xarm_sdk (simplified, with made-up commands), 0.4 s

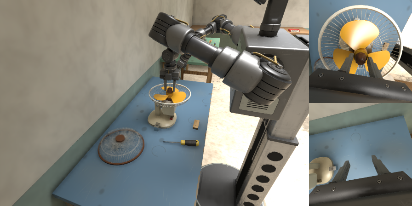R 520 -384 214, 54 5 -84, 9 -100 -1, 66. L 457 -65 240, 0 0 -100, -100 -4 0, 42. Base. Camera 206 800 728, 32 -78 -55, -93 -36 -3
right.set_servo_cartesian([520.5, -383.6, 213.7, -179.6, -33.0, 4.8])
right.set_gripper_position(508)
left.set_servo_cartesian([457.4, -65.3, 240.5, 179.9, 0.2, -87.9])
left.set_gripper_position(324)
base.move(0.0, 0.0, 0.0)

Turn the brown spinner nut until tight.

right.set_servo_cartesian([520.5, -383.8, 213.6, -179.6, -33.0, 4.8])
left.set_servo_cartesian([457.0, -65.3, 240.3, 180.0, 0.0, -38.2])
base.move(0.1, 0.0, 0.0)
